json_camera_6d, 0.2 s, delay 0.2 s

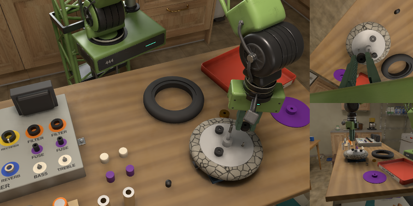R 220 62 785, -1 68 73, -100 -7 6, 22. Base. Camera 769, 0 -68 -73
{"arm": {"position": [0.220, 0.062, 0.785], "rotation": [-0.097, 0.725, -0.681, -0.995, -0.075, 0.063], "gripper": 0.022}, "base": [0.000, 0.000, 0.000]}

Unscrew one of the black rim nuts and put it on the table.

{"arm": {"position": [0.179, 0.095, 0.771], "rotation": [-0.649, 0.553, -0.522, -0.760, -0.476, 0.442], "gripper": 0.000}, "base": [0.000, 0.000, 0.000]}
